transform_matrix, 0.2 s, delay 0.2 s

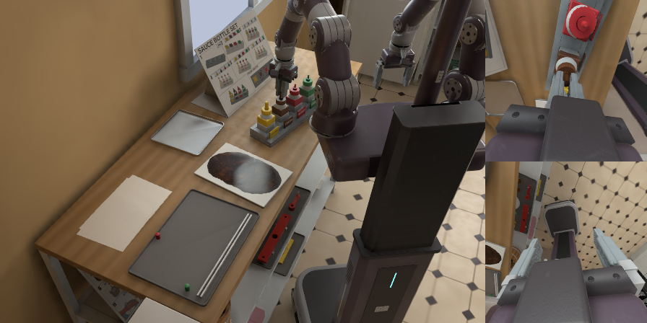R 334 -101 262, 0 0 -100, 0 -100 0, 94. L 468 252 155, 0 1 -100, -69 -72 0, 12. Base. Camera -969 576 1165, 73 -9 -68, -12 -99 0
right matrix: 1.000 0.000 -0.001 0.334 0.000 -1.000 -0.001 -0.101 -0.001 0.001 -1.000 0.262; gripper: 0.094
left matrix: 0.721 -0.693 0.000 0.468 -0.693 -0.721 0.005 0.252 -0.004 -0.004 -1.000 0.155; gripper: 0.012
base: 0.000 0.000 0.000

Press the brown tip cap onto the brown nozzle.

right matrix: 1.000 0.000 -0.001 0.336 0.000 -1.000 -0.002 -0.100 -0.001 0.002 -1.000 0.262
left matrix: 0.720 -0.694 -0.003 0.468 -0.694 -0.720 0.003 0.252 -0.004 0.000 -1.000 0.158; gripper: 0.000
